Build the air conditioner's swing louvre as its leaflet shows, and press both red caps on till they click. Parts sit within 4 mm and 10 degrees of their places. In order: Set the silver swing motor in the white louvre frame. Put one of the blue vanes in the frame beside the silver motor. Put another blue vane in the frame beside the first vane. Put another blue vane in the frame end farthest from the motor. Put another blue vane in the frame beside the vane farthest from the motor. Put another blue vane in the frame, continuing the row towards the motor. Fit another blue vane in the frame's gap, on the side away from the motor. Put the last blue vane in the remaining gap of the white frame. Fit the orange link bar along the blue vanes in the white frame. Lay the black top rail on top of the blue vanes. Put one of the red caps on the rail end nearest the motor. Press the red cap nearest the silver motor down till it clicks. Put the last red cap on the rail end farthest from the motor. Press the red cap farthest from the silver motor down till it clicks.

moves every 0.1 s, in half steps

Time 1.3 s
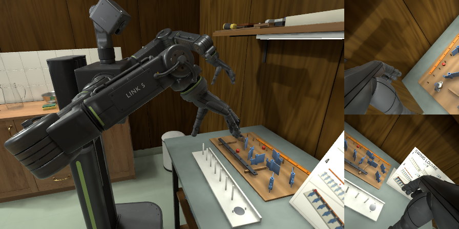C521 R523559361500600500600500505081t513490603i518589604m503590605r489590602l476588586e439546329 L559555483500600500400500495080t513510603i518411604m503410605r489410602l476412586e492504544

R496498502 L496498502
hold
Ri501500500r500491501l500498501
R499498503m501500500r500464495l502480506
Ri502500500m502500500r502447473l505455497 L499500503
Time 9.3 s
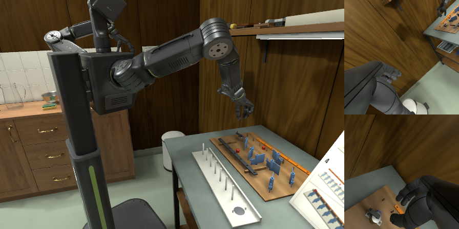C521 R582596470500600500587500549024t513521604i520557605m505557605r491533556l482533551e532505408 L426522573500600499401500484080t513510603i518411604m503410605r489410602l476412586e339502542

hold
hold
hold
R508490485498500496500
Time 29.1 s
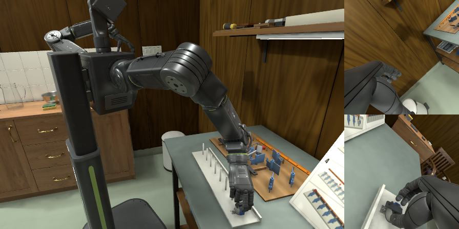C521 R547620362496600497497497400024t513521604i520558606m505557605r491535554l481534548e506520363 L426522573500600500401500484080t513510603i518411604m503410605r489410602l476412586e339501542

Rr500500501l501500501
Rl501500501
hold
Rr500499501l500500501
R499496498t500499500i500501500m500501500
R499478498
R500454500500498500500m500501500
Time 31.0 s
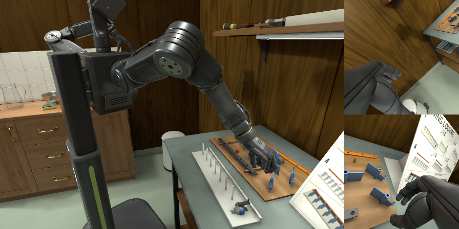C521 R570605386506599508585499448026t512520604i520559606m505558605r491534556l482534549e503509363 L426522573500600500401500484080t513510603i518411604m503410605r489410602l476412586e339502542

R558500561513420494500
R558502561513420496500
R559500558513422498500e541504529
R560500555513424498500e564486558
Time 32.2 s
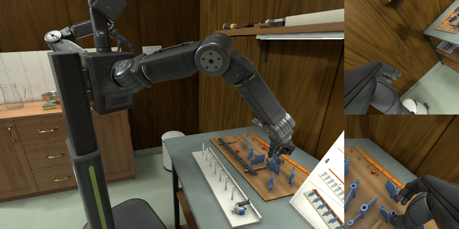C521 R592610409488597523589501546026t512520604i520559606m505558605r491534556l482534549e527514389 L426522573500600500401500484080t513510603i518411604m503410605r489410602l476412586e339502542

hold
hold
hold
R498512501
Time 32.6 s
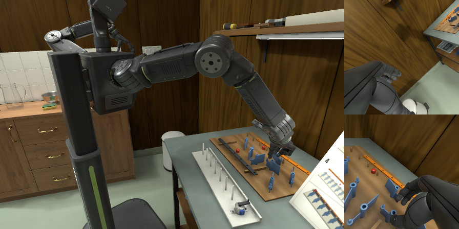C521 R592610409488597523589500546026t512520604i520559606m505558605r491534556l482534549e528515388 L426522573500600499401500484080t513510603i518411604m503410605r489410602l476412586e339501542

R497526499
R497534499
R497534499
R497528499
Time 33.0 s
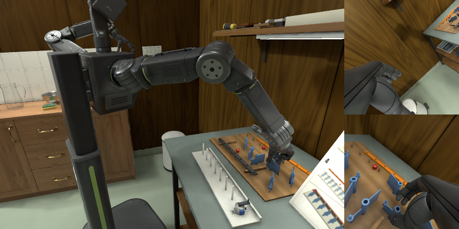C521 R592616409488597523589500546026t512520604i520559606m505558605r491534556l482534549e528519388 L426522573500600499401500484080t513510603i518411604m503410605r489410602l476412586e339502542

R497520499
hold
hold
hold
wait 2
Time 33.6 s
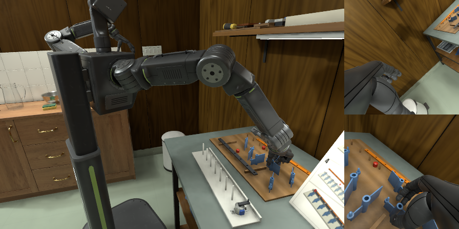C521 R592618409488597523589500546026t512520604i520559606m505558605r491534556l482534549e529521388 L426522573500600499401500484080t513510603i518411604m503410605r489410602l476412586e339501542

hold
R497498499
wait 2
Rt500505500i500494500m500495500l501499501
hold
Rt500505500i500494500m500495500
Rt500504500i500494500m500495500
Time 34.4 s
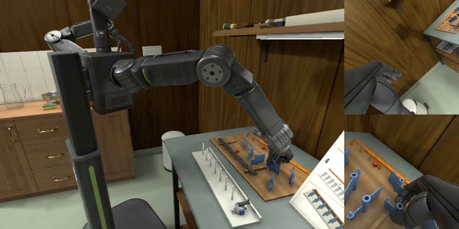C521 R592618409488597523589500546017t512524604i520553606m505554605r491534556l482533550e529521388 L426522573500600499401500484080t513510603i518411604m503410605r489410602l476412586e339501542

Rt500504500i500494500m500495500
Rt500504500i500494500m500495500
Rt500504500i500493500m500495500
Rt500501500i500494499m500495500
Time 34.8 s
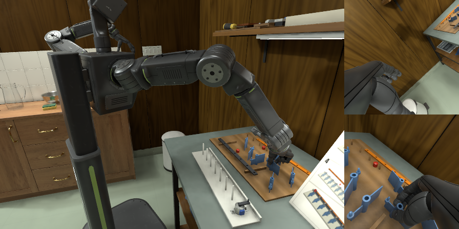C521 R592618409488597523589500546007t513528605i520546606m505548606r491534556l482533550e529521388 L426522573500600499401500484080t513510603i518411604m503410605r489410602l476412586e339501542

R497498499t500503499i499497499m500498499l500500499
Rr500500498
R497494499i500502500l500500498
R497486499t501505499i500502500
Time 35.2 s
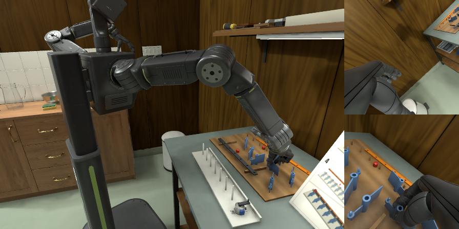C521 R592618409488597523589500546006t512526605i519543606m505547605r492533554l482533549e529521388 L426522573500600499401500484080t513510603i518411604m503410605r489410602l476412586e339502542

R497474499
R497458499i500502500r500501499l500501499
R498446501
R498438501
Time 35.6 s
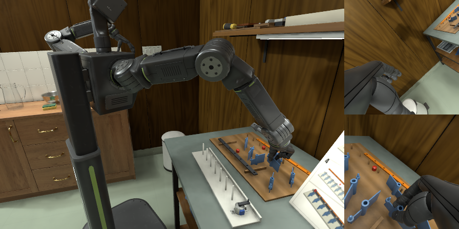C521 R592612409488597523589500546006t512527605i519543606m505547605r492534553l482533548e527516388 L426522573500600500401500484080t513510603i518411604m503410605r489410602l476412586e339502542

R498440501
R497450499
R497466499
R497482499
